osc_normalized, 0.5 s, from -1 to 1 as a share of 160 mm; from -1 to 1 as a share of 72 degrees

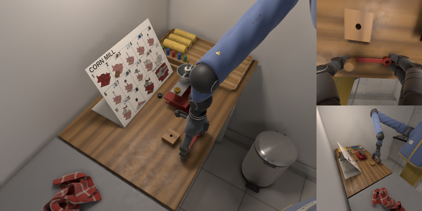R 548 -120 21, 0 -1 -100, 35 -94 1, 117, tips 0 -71 176, 15 68 178, -15 69 178. Base. Camera 221 301 873, 51 -39 -77, -60 -80 0

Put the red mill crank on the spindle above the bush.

[0.000, 0.000, 0.000, 0.000, 0.000, 0.000, -0.24, 0.000, 0.029, 0.002, 0.000, -0.038, 0.001, 0.000, -0.034, -0.001, 0.000, 0.000, 0.000]
